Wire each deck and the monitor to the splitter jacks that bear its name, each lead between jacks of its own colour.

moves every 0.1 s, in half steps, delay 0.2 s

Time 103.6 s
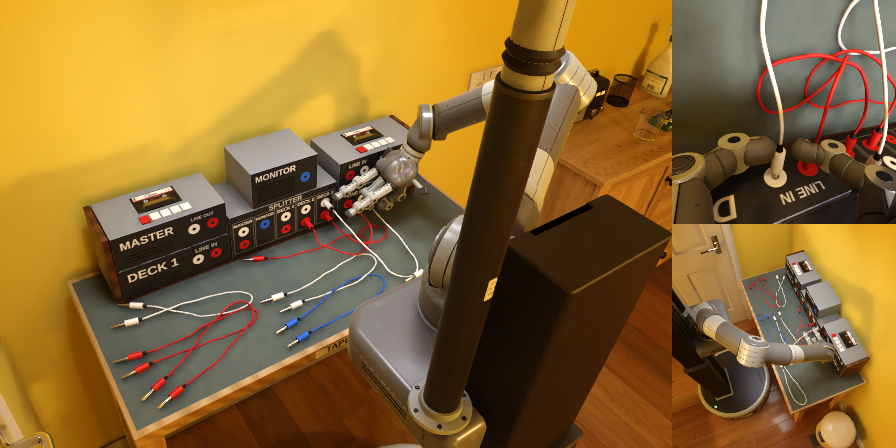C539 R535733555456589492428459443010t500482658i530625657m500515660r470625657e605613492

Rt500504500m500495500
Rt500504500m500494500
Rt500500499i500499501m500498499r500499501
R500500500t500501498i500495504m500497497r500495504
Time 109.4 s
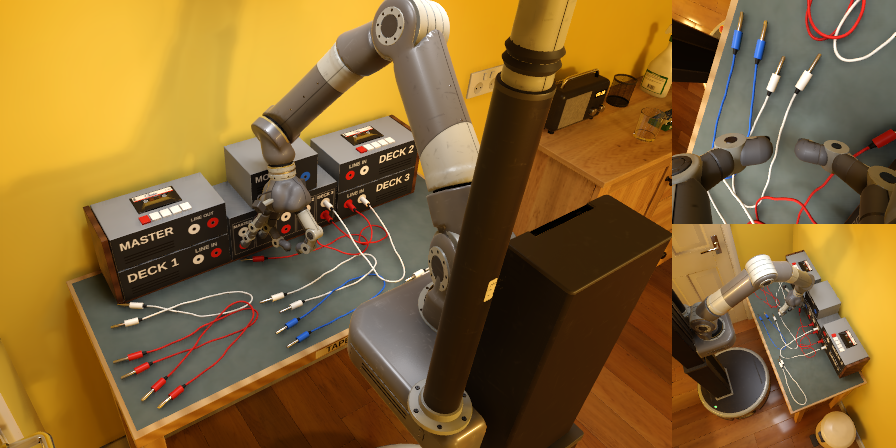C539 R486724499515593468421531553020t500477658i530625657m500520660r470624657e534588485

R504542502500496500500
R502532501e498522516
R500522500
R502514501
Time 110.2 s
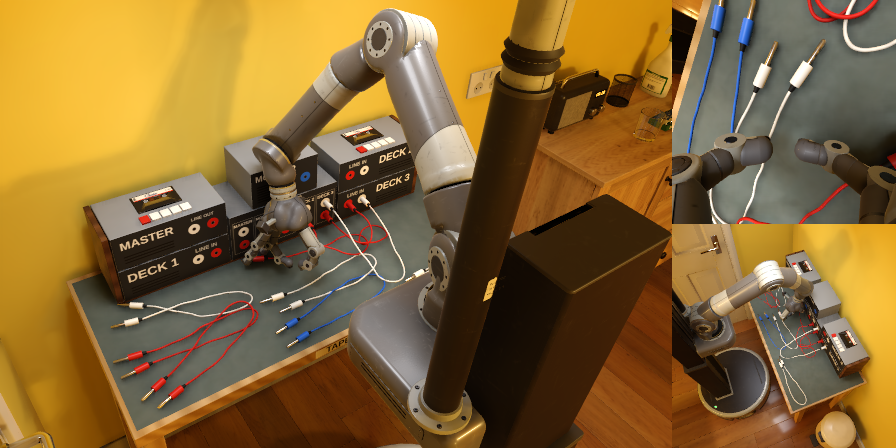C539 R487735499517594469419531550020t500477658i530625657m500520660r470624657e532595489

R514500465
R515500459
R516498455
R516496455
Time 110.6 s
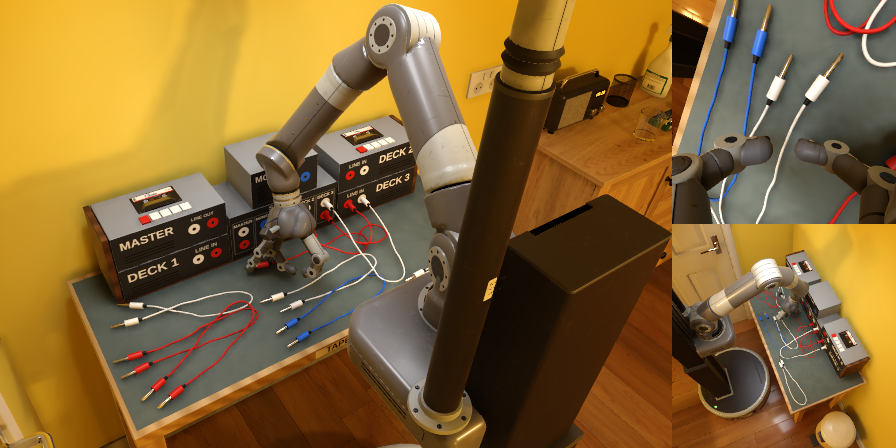C539 R490735491516594469419531550020t500477658i530625657m500520660r470625657e532591487

R516490461
R515482467
R512468477
R508462486
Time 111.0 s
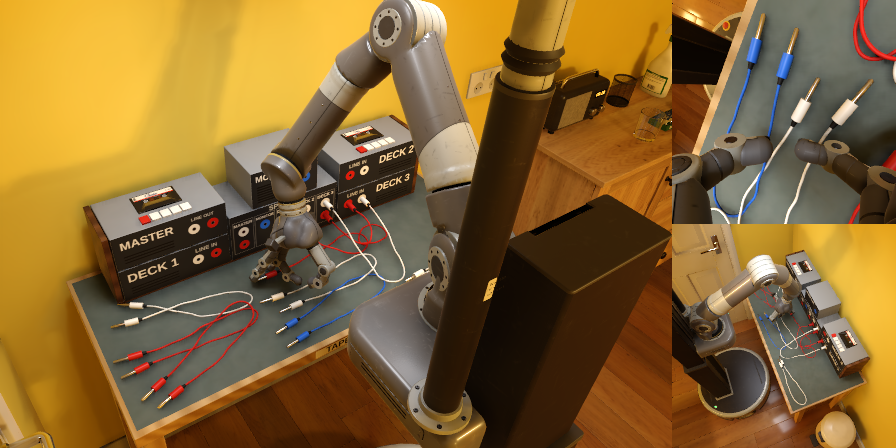C539 R494733483516594469419530550020t500477658i530625657m500520660r470625657e534586483

R505474493
hold
hold
hold
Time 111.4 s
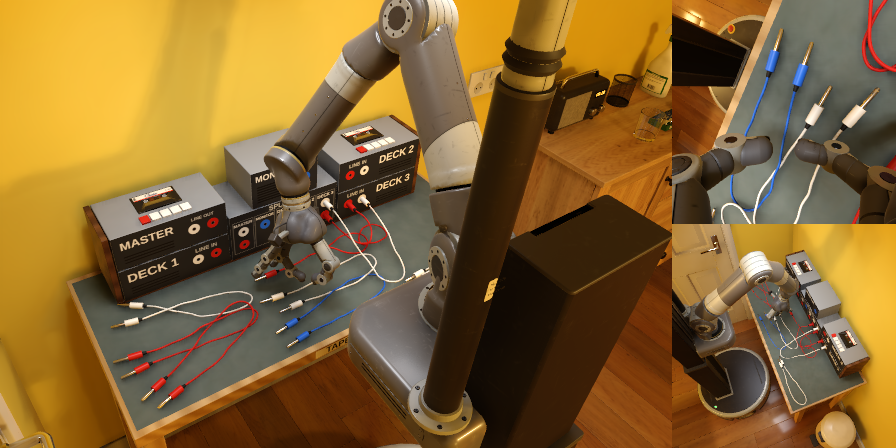C539 R495727481516594469419530550020t500477658i530625657m500520660r470625657e536582480

R494496504504488502500t500498500m500502500
R487494510507474503500
R481498516508460506500
R476502521512446507500
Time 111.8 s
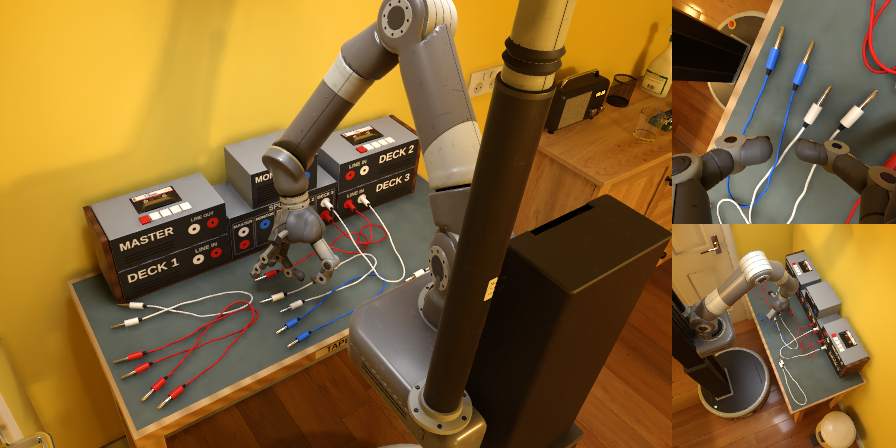C539 R494727482518595473414528543022t500476658i530625657m500521660r470625657e535581479

R472502525513436510500
R470502526514430514500e491494490
R469504528513426516500e500494494
R473504530512426518500
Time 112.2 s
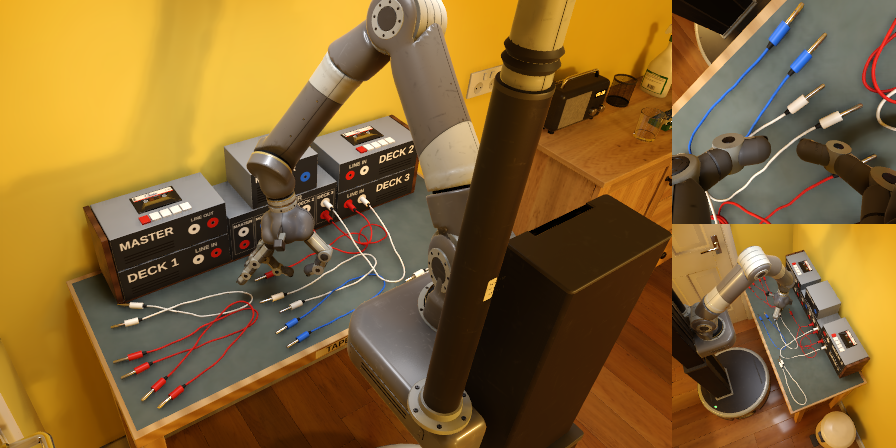C539 R488728488519598491402519500023t500476658i530625657m500522660r470625657e531581476

R471504529510426519500
R471504529505428519500
R473504530502430520500
R474506532500430522500
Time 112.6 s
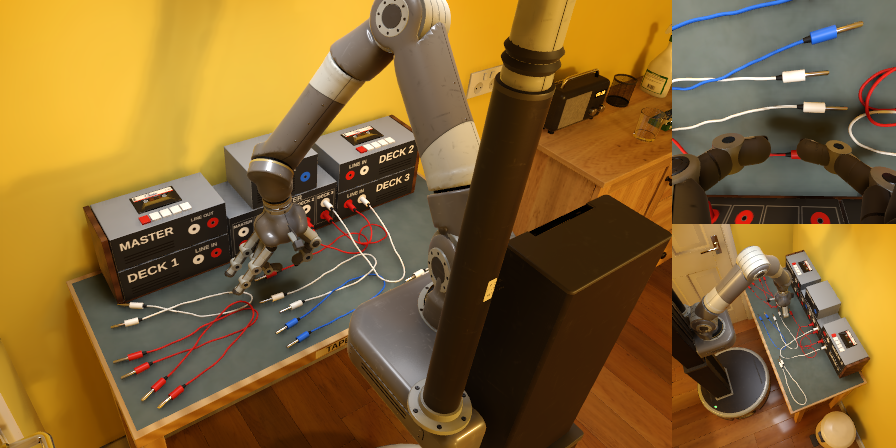C539 R481729494506600505415507447024t500475658i530625657m500522660r470625657e534580477

R474504532496430520500
R474504532494432519500
R475504531492440519500
R479504526492448514500
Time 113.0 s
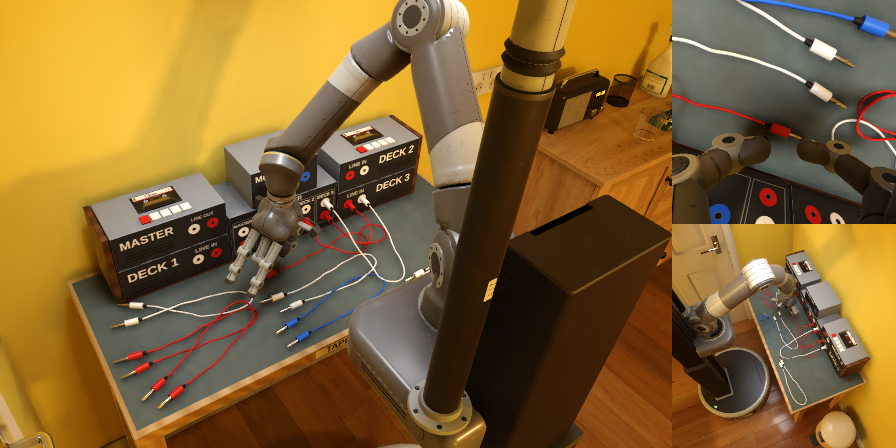C539 R474730501489599501455495411024t500475658i530625657m500522660r470625657e545586487

R483504521494458510500
R488504514494470508500
R493502508498486506500
R497500501499496502500
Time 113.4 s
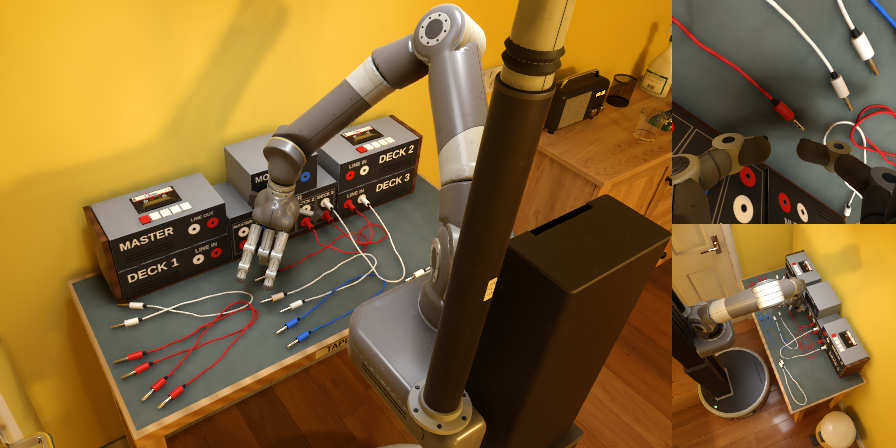C539 R470730506482598490487488402024t500475658i530625657m500522660r470625657e555597496

hold
R502500501
Rt500497500m500503500
R503508499502496494500t500496500m500504500
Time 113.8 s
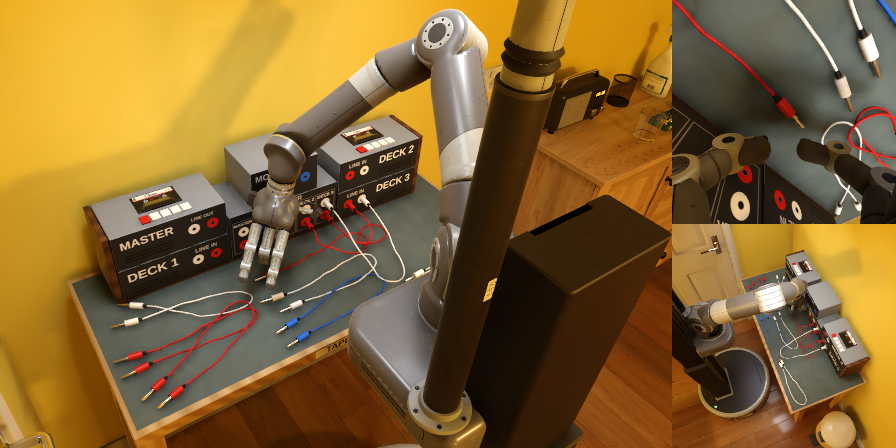C539 R470731506481598489489487401024t500475658i530625657m500522660r470625657e555598496

R506518496502488490500
R509526493503484486500
R511530494505482483500
R510534491507482483500e454514503
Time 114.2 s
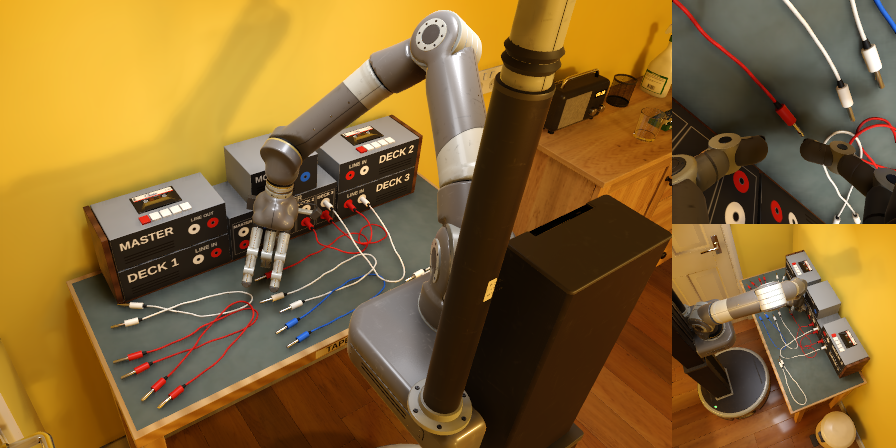C539 R471734506488599490496489401030t500472658i530625657m500526660r470625657e551599497

R507538492506484485500
R506536496504490491500
R503530499502496496500
R501522498
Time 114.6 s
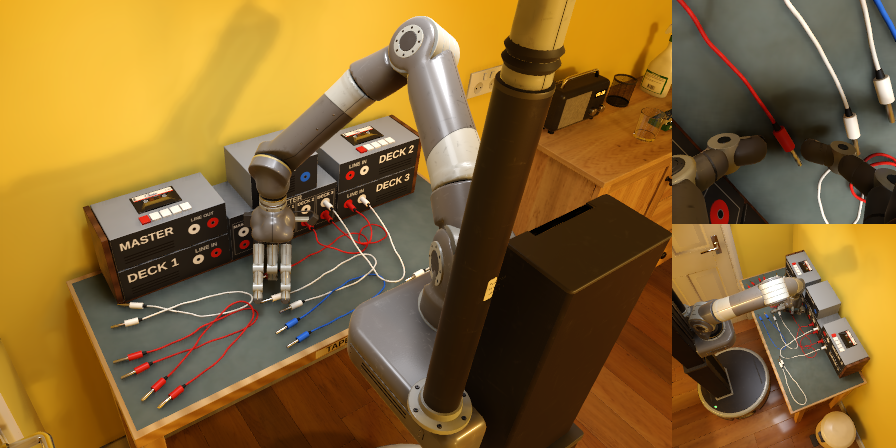C539 R473742504500600493506493400031t500472658i530625657m500526660r470625657e542603498

R500514500
R500506500
R500502500
hold
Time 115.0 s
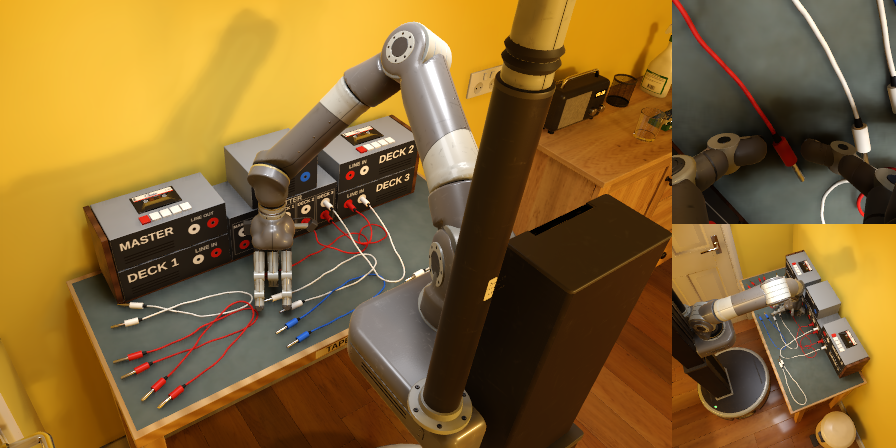C539 R474746504500600493506493400031t500472658i530625657m500526660r470625657e540605499

hold
Rt500507500m500495500
hold
Rm500495500
Rm500495500
Rt500502500m500495500
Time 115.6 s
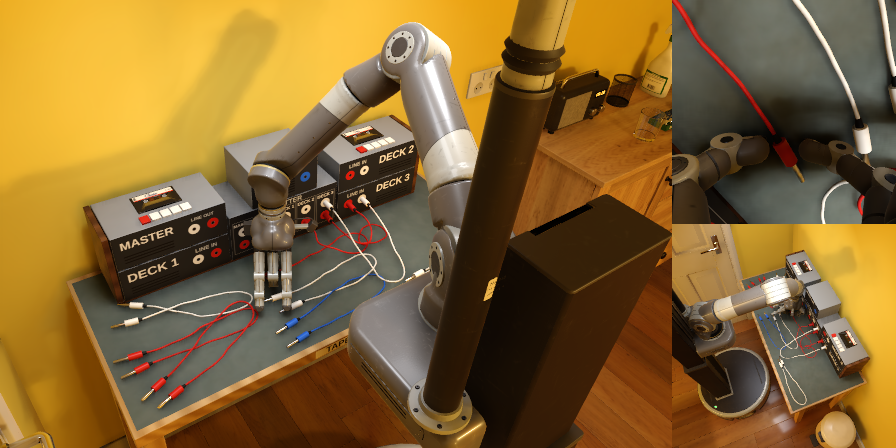C539 R474746504500600493506493400022t500477658i530625657m500522660r470625657e540605498

Rt500502500m500495500
Rt500503500m500495500
Rt500504500m500495500
Rt500499500m500494500
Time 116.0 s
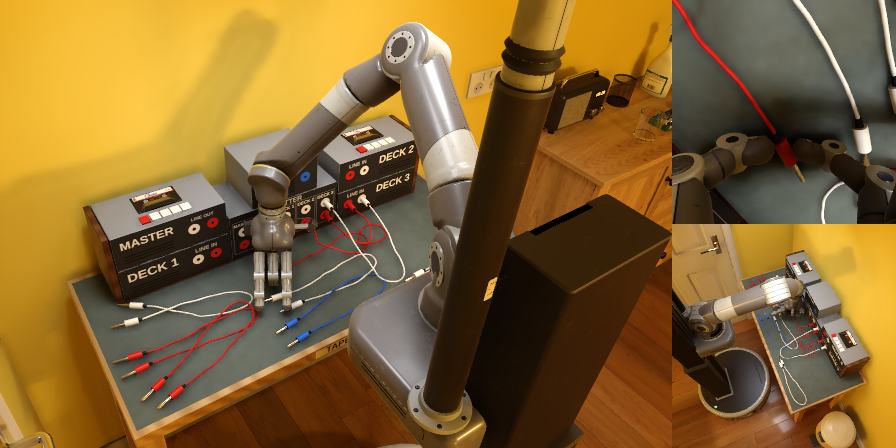C539 R474746504500600493506493400015t500479658i530625657m500517660r470625657e541605498

Rt500504497i500498501m500491495r500497502
Rt500511493i500495504m500481487r500494505
Rt500518488i500493506m500474480r500493506
Rt500516490i500492506m500478484r500492506
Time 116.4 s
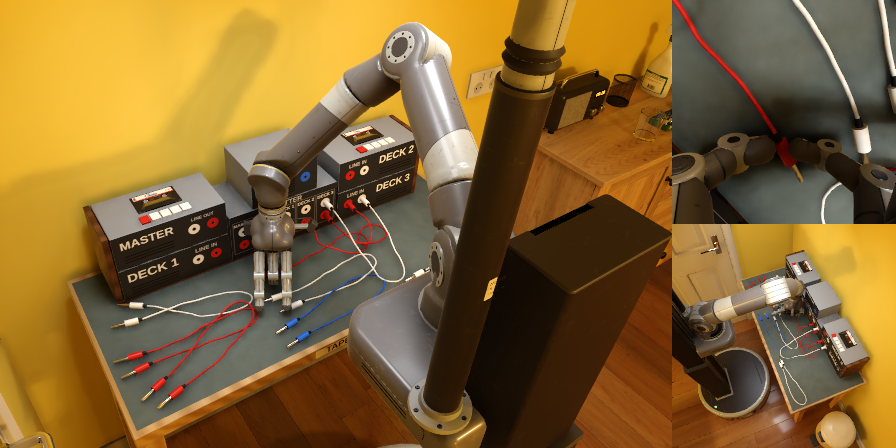C539 R474746504500600493506493400008t500480658i530623658m500512659r470623658e541605498

R501496498t500516492i500492506m500479487r500492506
R503488497t500512494i500492506m500484491r500492506
R505480493t500512494i500492505m500482490r500492505
R509470493t500511494i500492505m500483490r500492505
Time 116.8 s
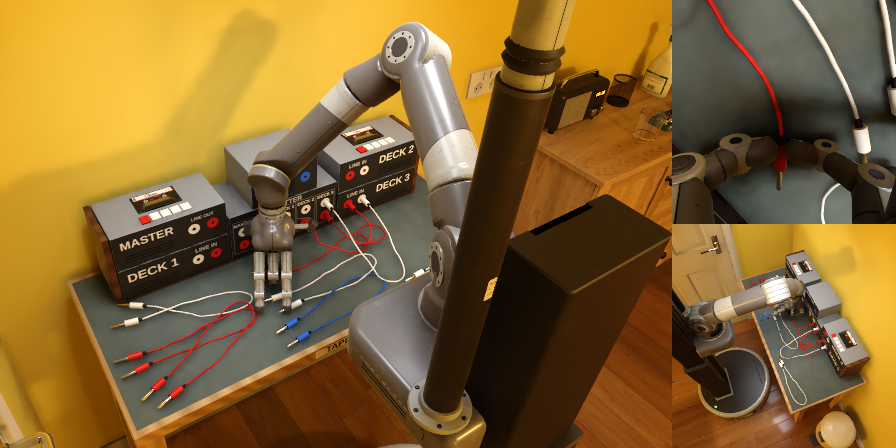C539 R474745504500600493506493400006t500482657i530615664m500511659r470614665e541604498

R516460498501504498500t500507496i500492505m500488493r500492505
R527454507501512498500i500492505r500492505
R538456522500520500500i500492505r500492505
R550458536500528500500t500509495i500491504m500486492
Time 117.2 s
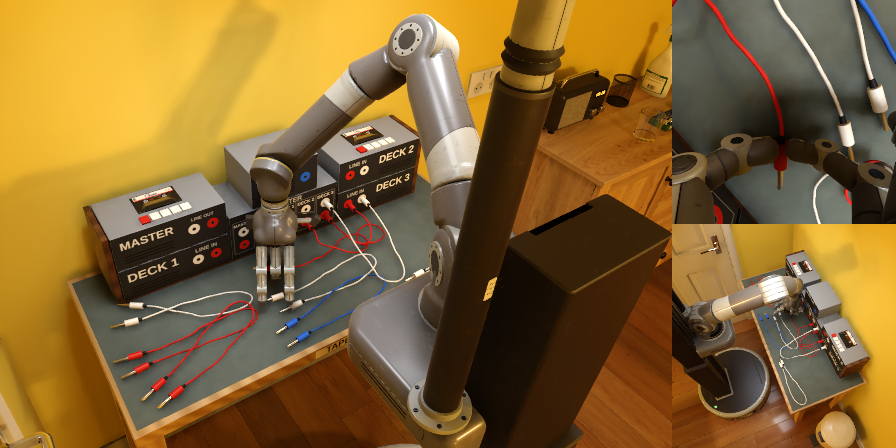C539 R476738503500600493504493400006t500483657i530606670m500511660r470605671e545597495

R559458546500534500500i500493503r500496502
R564458550500534500500t500507496i500495502m500488493e561474484
R566458549498534499500t500509495i500497501m500486492r500499500
R566458549498536499500t500508495m500487492r500499500
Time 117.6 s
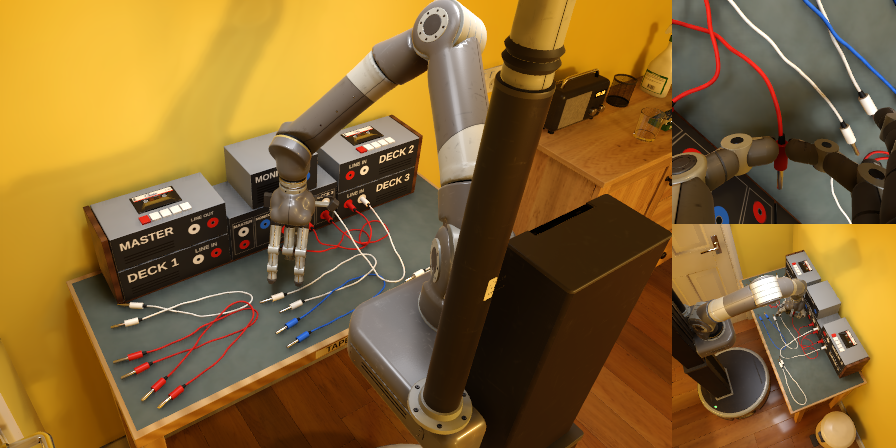C539 R488728512499600494481494402006t500483657i530596675m500511660r470598676e558590491

R564460550500538500500t500510494m500484490r500499500
R566462551501536498500t500512493m500482488r500498500
R568464551501536498500t500514492i500501500m500479486
R568468551501538498500r500498501
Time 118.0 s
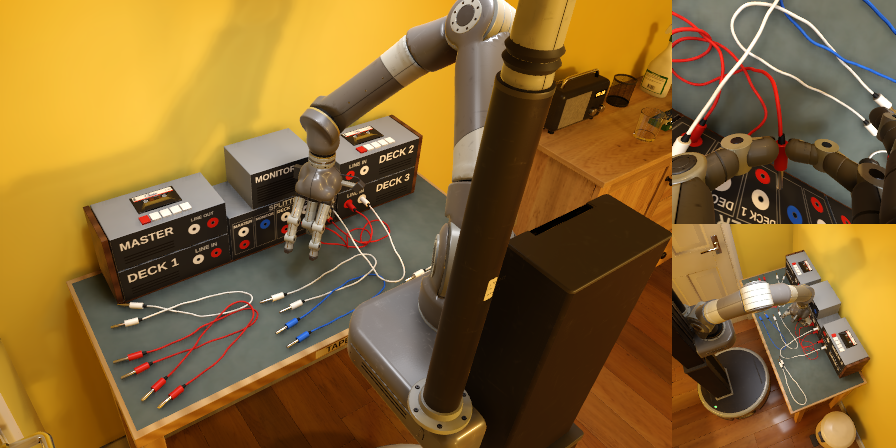C539 R503719523497600494455494411006t500483657i530594676m500511660r470596676e568584485

R568468551501538498500t500510494i500499501m500484490r500498501
R568468551501536498500t500512493m500481488r500499501
R568468551500536500500t500513492i500499500m500479486
R558476549500534500500e525500493
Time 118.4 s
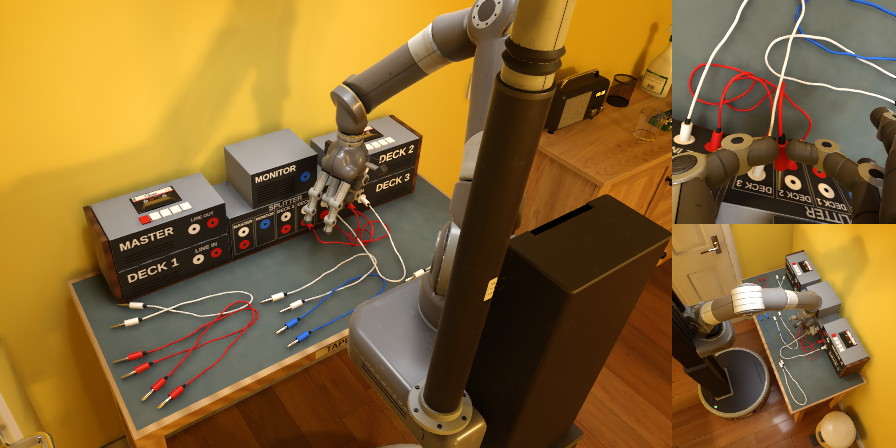C539 R518711534496600496431494428005t500483657i530594677m500512660r470594677e575580481

R536494543501524498500t500510494i500499500m500484490r500499500e515510506
R517510533501514498500t500512493i500501500m500481488
R502516522i500500501
R495514511t500508495i500498501m500487492r500498501
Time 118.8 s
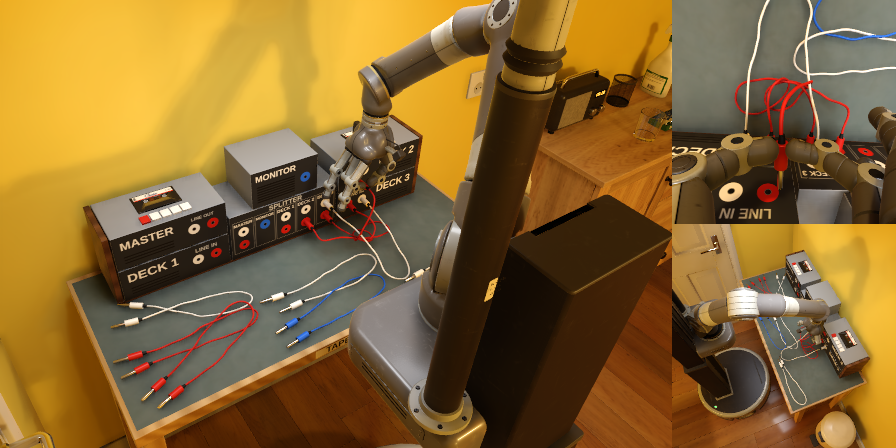C539 R528708544495600497417494444005t500483657i530593677m500512660r470593677e579582482

Rt500507496i500498501m500488494r500500501
Ri500500499r500501500
Ri500502499
R500500500500502500500
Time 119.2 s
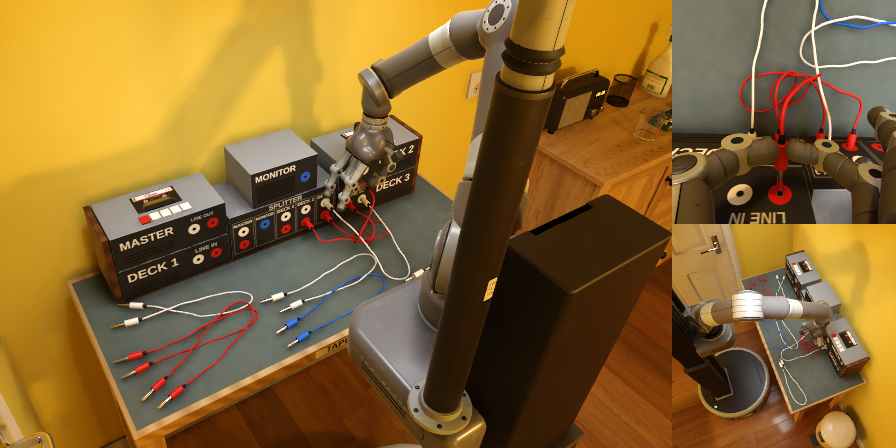C539 R528710546496600497416495445006t500483657i530592678m500512660r470592678e578584483

hold
hold
R499500502
R498502506
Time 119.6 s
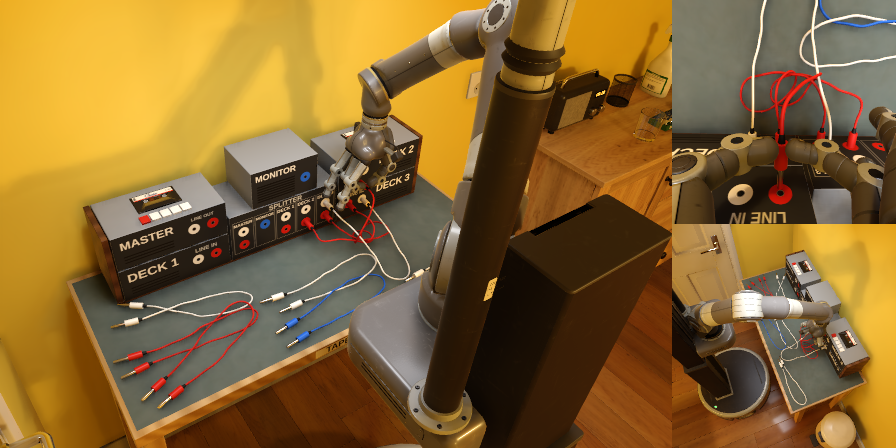C539 R528710546496600497416495446006t500483657i530594677m500511660r470593677e578584483

R494504508498500499500
R494502510
R494500510499500497500m500488493r500501499
R493500508
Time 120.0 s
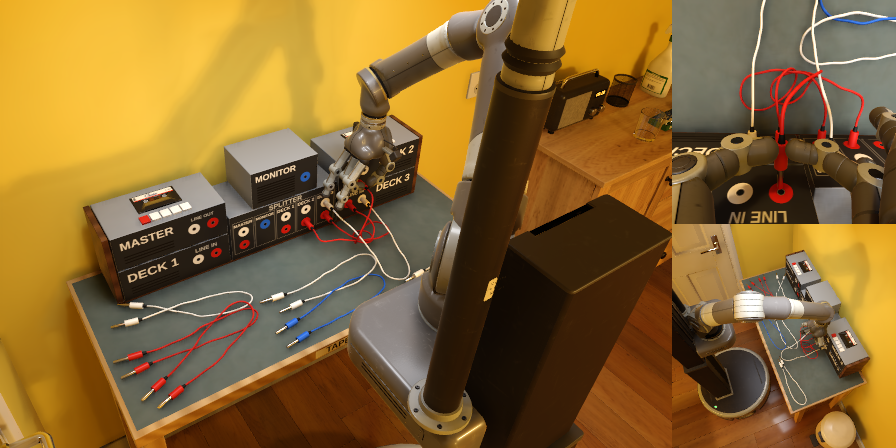C539 R527711548496600496416495446006t500483657i530594677m500511660r470593677e577585485

R493500508
R495500507
R496500509
R496500509
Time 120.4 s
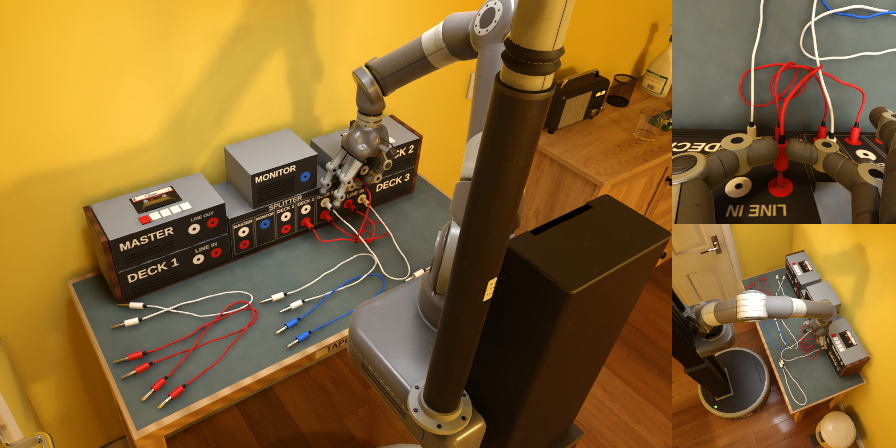C539 R526711550497600496416495446006t500483657i530594677m500511660r470594676e575586486

R496500509t500509495i500501500m500486492
R497498507500498500500t500510494m500485490
R494498508500494500500t500509495i500499500m500486492
R494500510502492501500t500510494i500499500m500483490
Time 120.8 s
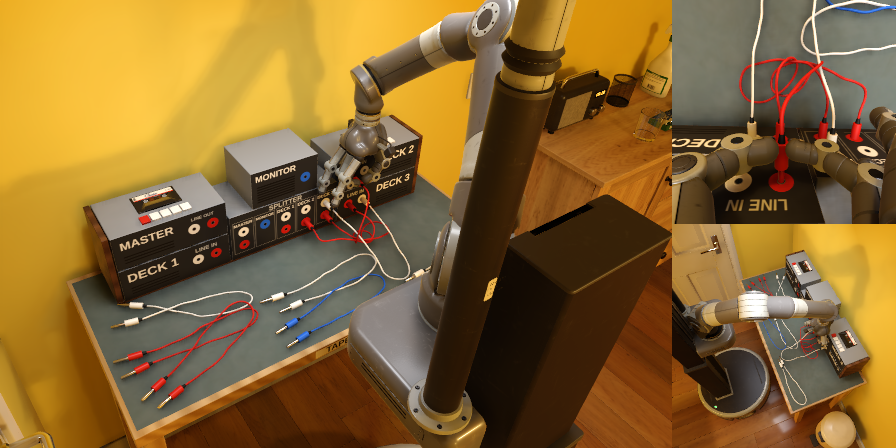C539 R525711551497600495416495446006t500483657i530595676m500512660r470594676e575587487

Rt500512492m500481487
Rt500514491m500478485
Rt500516490i500501500m500476483
Rt500517489m500474481
Rt500511493m500482488
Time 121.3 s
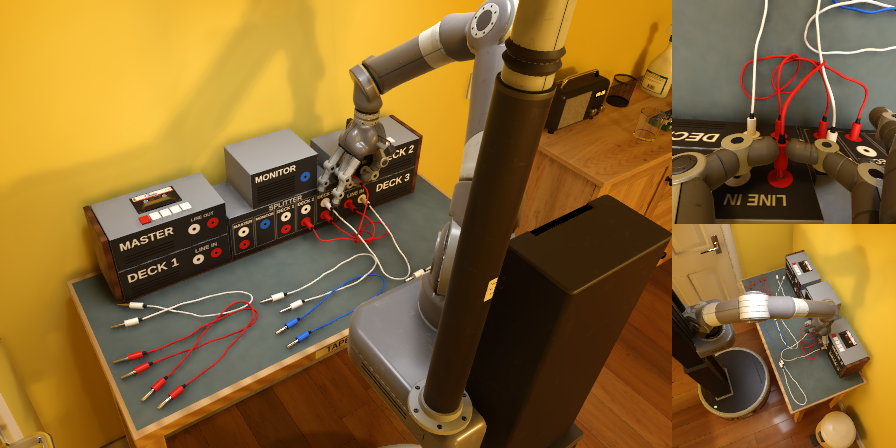C539 R524711552497600496418495443005t500483657i530595676m500512660r470594676e575588488

R497498503503498503500t500503499i500499500m500495498
R498498504508498507500t500499500m500501500
R499498502511496509500t500497500m500502500
R500500500513496510500t500496500m500504500
R501502498515496511500t500494500i500504498m500507500r500504498
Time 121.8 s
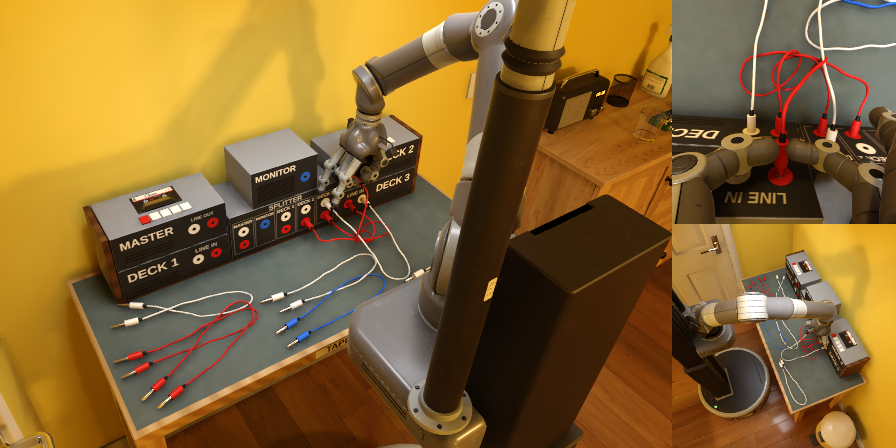C539 R524711553493600501419495441007t500482658i530593677m500513660r470594676e577586486

R502500496516496513500t500497500i500517491m500507500r500515492
R505498489i500520489r500517491
R511498485i500517490m500501500r500521487
R511500483i500514490r500517488
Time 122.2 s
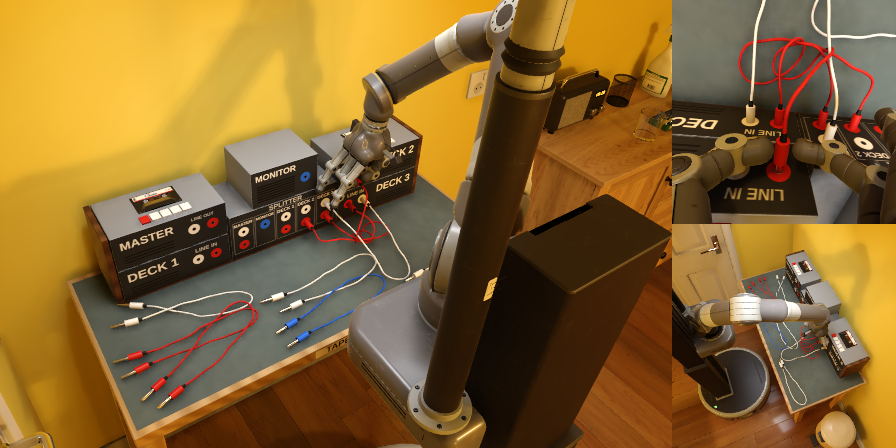C539 R525711552485598511421495439019t500478658i530606670m500520660r470605671e582583481

R511500485i500511491r500512491
R506500492i500509493r500508494
Ri500506496
R500500500500500500500i500503498
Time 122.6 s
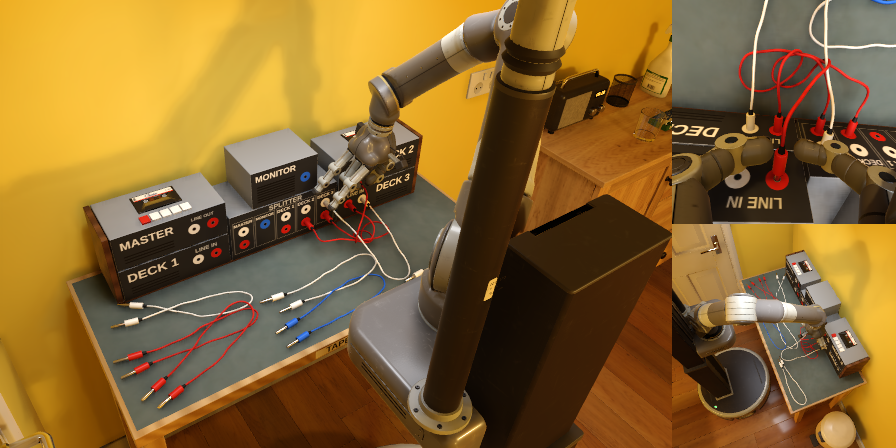C539 R527711549485598511421495439018t500478657i530621659m500519660r470623659e583582479

Ri500501499
Rt500505500m500495500
R499500502
Rm500495500
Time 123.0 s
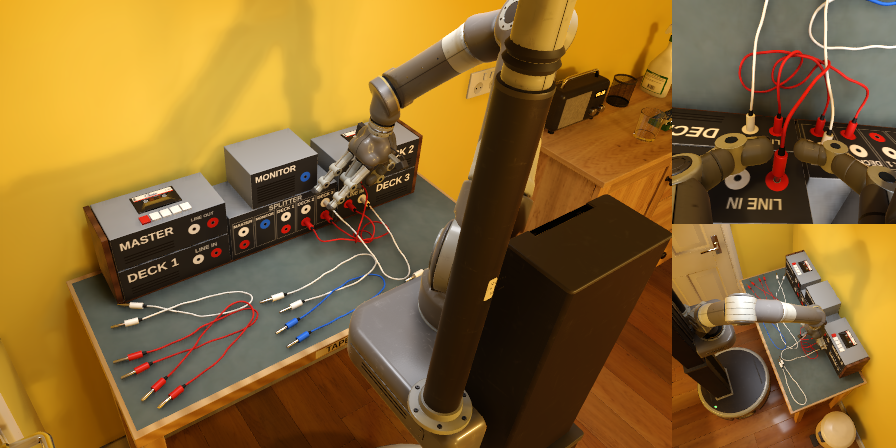C539 R527711549485598511421495439017t500478658i530624657m500519660r470625657e583581479

R497500501t500504500m500495500
R497500501m500495500
R498500504t500503500m500495500
Rt500504500m500495500
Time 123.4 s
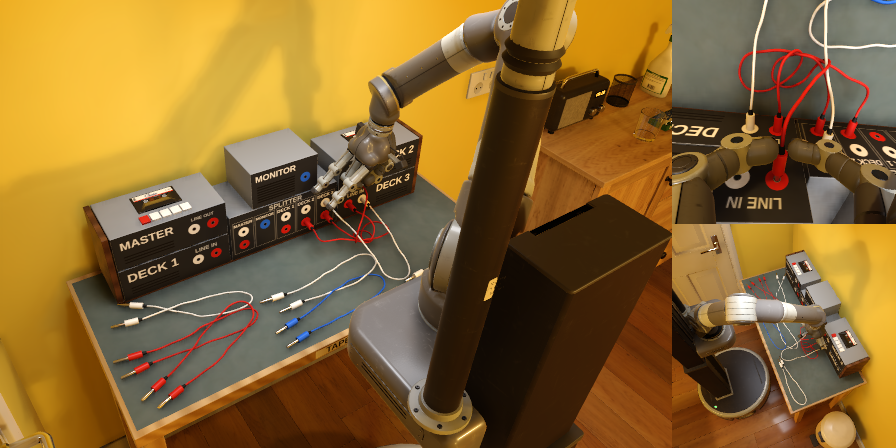C539 R526711549485598511421495439007t500483658i530624657m500513660r470625657e583582480

R499500502t500504500m500496500
R497500503t500504500
R494500508t500500499m500498498
R490500513t500502498i500497503m500494496r500498502
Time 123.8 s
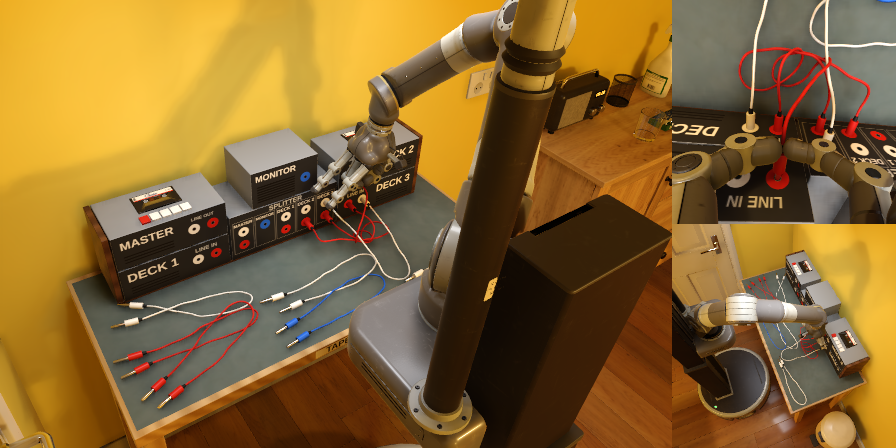C539 R526711550485598511421495439000t500486659i530624657m500509661r470625657e583582480

R486498518t500504496i500493506m500491494r500494505
R484498524i500493506m500491495r500491508
R480496527t500505497i500492506m500490495r500491507
R479494530i500492506r500492506
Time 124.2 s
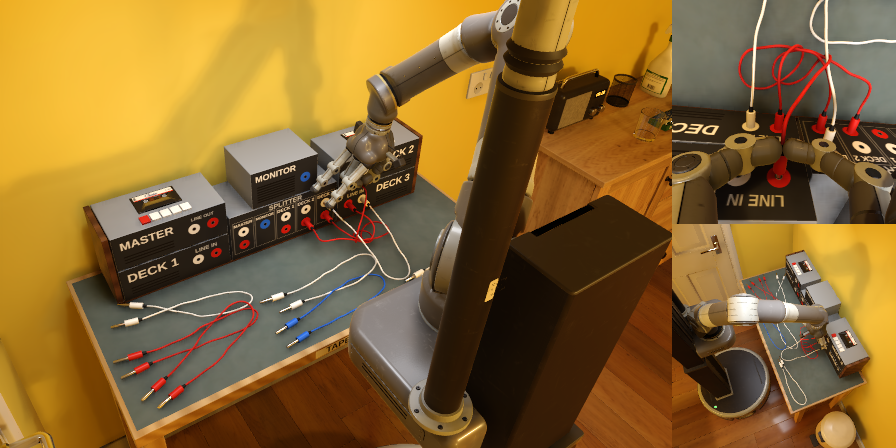C539 R526711551486598510421494440000t500486658i530621660m500509660r470621660e582583481

R484498524i500492506r500492506
Ri500492505r500492505
R490496513i500492505r500492505
R494498508i500492505r500495503
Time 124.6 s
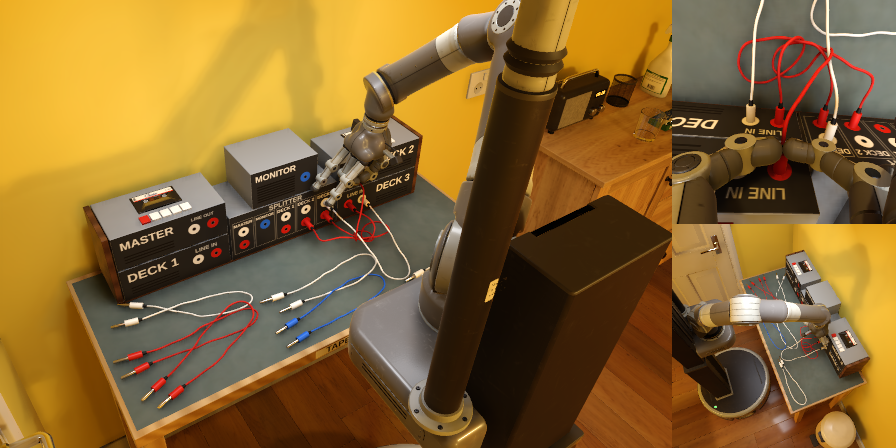C539 R524711553486598510420494440000t500486657i530610668m500509661r470610669e581584483

R496498505i500492505r500494503
R497498501i500492505r500495503
hold
Rt500506497r500496502
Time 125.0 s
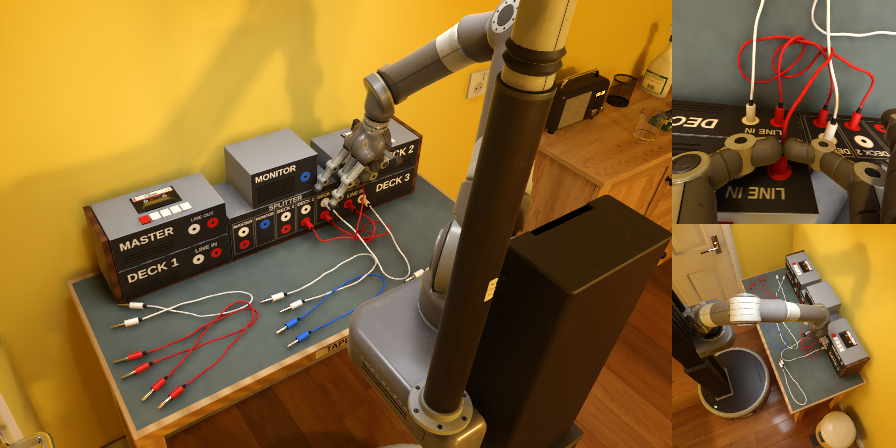C539 R524711553485598511421495439000t500486658i530601674m500509661r470602673e581584482

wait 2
R500498500t500505497i500502499r500500499
Rt500501498i500510494m500497496r500509495
R501500498t500495500i500519488m500506499r500516490
R504498495t500492501i500518488m500512499r500521487
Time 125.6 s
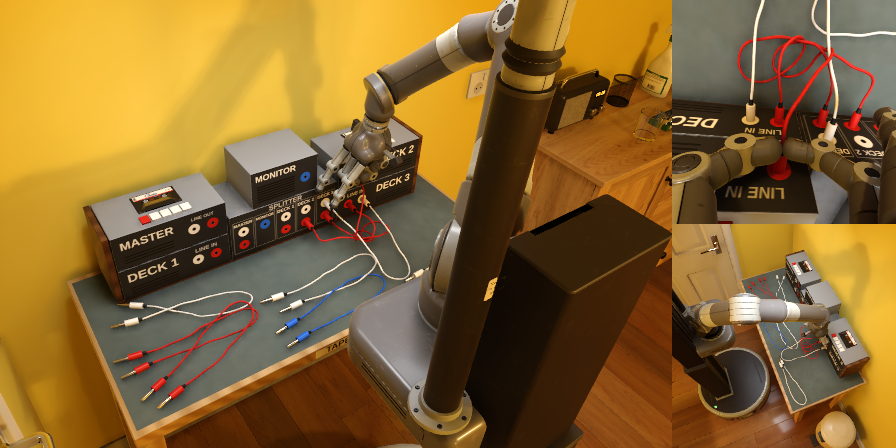C539 R524711553485598511421495439000t500486658i530599675m500509661r470598675e581583482

R506486492t500492500i500515489m500513500r500517488
R505476489500498500500i500511491m500508501r500512490
R498468478500492500500i500508493
R488466467498484499500t500499500r500505496
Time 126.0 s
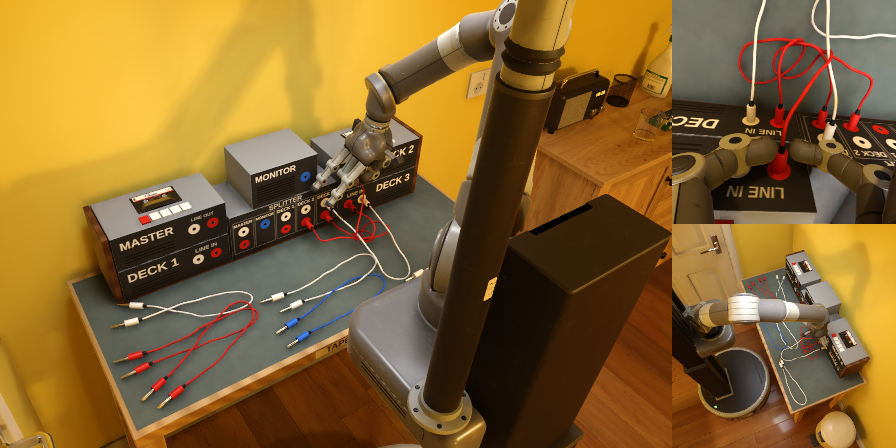C539 R525709552485598511421495439017t500479658i530618662m500519660r470620661e582581480

R472476452496472498500
R458494439494462498500
R449512429493454497500e496506509
R443524423493450497500e492514519
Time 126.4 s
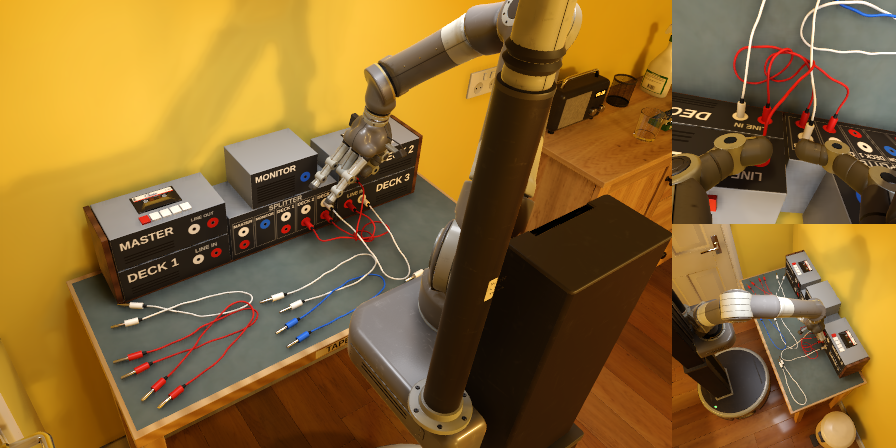C539 R520703543484599507432495426020t500477658i530624657m500521660r470622659e582578476

R441536422493450495500e481518525
R441542422493450495500
R441542422495452496500
R445542423496452494500
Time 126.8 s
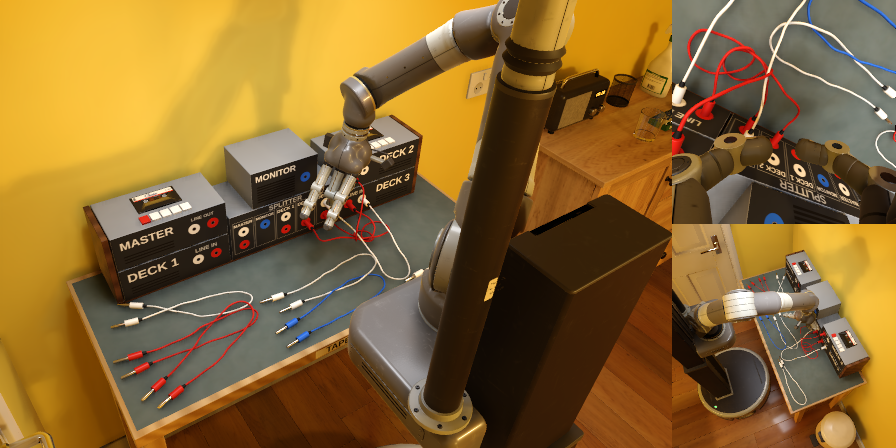C539 R508709525487599497465492407020t500477658i530625657m500521660r470623658e578581481

R443542423496450494500
R441542422496450494500
R443542423498452495500
R445542423499452493500
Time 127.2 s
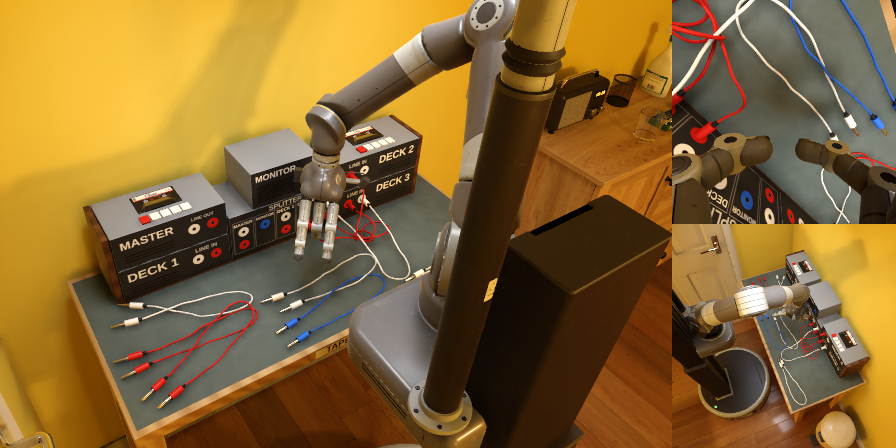C539 R495719508494599490502490400020t500477658i530625657m500521660r470623658e567586487

R449538429500456494500
R455530441500464496500
R469522455499472497500
R480516470501482498500
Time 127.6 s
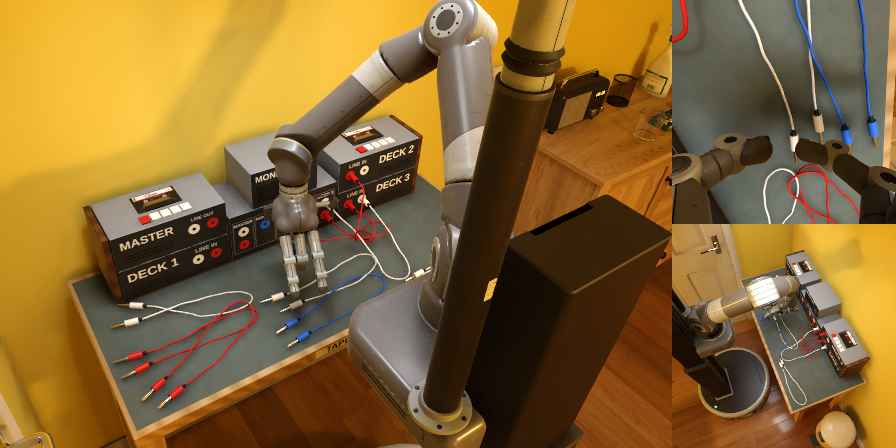C539 R484728492503599489536489407020t500477658i530625657m500521660r470623658e551591491

R489508485500490500500
hold
hold
hold
